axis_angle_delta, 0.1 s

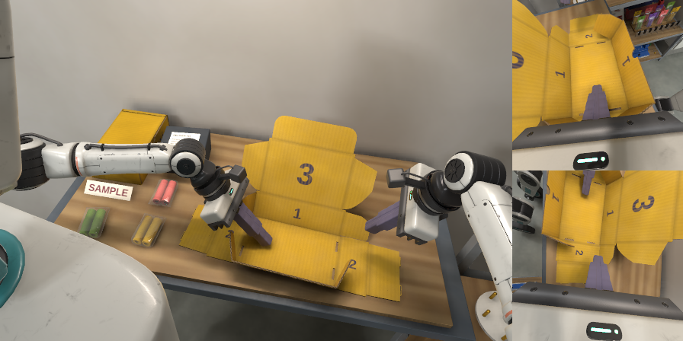R 535 -338 915, 20 34 -92, 97 8 24, 0. L 473 -128 833, 6 -63 -77, -100 -8 -1, 0. Base. Camera 22 -256 1517, 67 23 -71, 36 -93 4

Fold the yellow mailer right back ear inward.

right position: 5.2 -1.1 -0.6; rotation: -0.76 0.65 0.06 1.3
left position: -0.1 0.2 -1.2; rotation: 0.93 0.37 -0.01 1.2
base: 0.0 0.0 0.0
